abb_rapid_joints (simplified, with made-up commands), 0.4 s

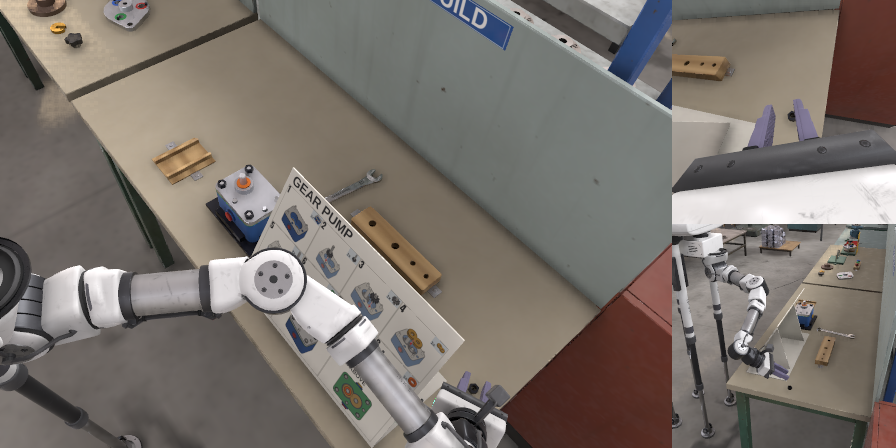R joints 25 93 113 65 127 93 -117, 777 -450 73, 75 31 -58, 38 -92 0, 27. Torso joints 666. Base. Camera 372 -506 998, 38 42 -82, 77 -63 3
MoveAbsJ [24.7,93.5,113.3,64.8,126.9,93.3,-116.8], v10, fine, tool0;
g_MoveTo 27.1;
Set_torso [665.6];
Set_base [0.0,0.0,0.0];

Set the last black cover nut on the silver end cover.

MoveAbsJ [25.0,91.6,114.1,64.4,127.8,92.4,-118.1], v60, fine, tool0;
Set_base [0.1,-0.1,0.0];
